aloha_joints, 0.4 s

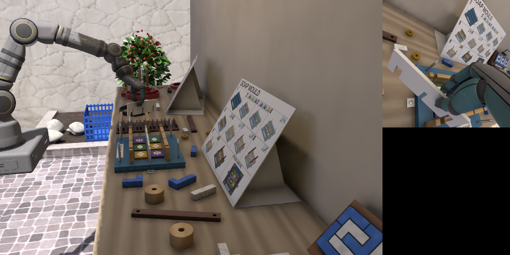R joints -41 23 -30 92 -25 50 71, 552 65 151, 0 0 -100, 74 -67 0, 2, tips 12 32 104, 17 47 105, 3 46 104. Torso joints 533. Base. Camera 531 -1267 490, 16 93 -32, 98 -17 0
[-0.721, 0.409, -0.527, 1.598, -0.439, 0.868, 1.241, 0.02, 0.012, 0.032, 0.104, 0.017, 0.047, 0.105, 0.003, 0.046, 0.104, 0.533, 0.000, 0.000, 0.000]

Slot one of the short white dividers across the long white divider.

[-0.678, 0.500, -0.600, 1.512, -0.399, 1.020, 1.424, 0.01, 0.013, 0.043, 0.101, 0.017, 0.042, 0.104, 0.004, 0.041, 0.102, 0.533, 0.000, 0.000, 0.000]
